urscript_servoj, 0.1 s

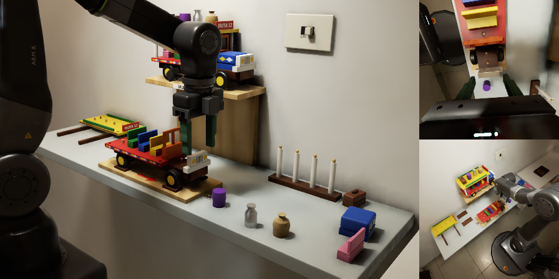R joints 13 16 100 0 64 -100, 413 -146 914, 0 0 -100, 100 -5 0, 63. Torso joints 334. Base. Camera -253 -732 1222, 73 61 -32, 64 -77 1
servoj([0.2182, 0.2874, 1.7370, -0.0040, 1.1170, -1.7389])
rq_move(109)
set_torso([0.334])
set_base([0.000, 0.000, 0.0000])

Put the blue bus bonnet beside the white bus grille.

servoj([0.2955, 0.3049, 1.6541, -0.0039, 1.1830, -1.6770])
set_base([0.000, 0.000, 0.0001])
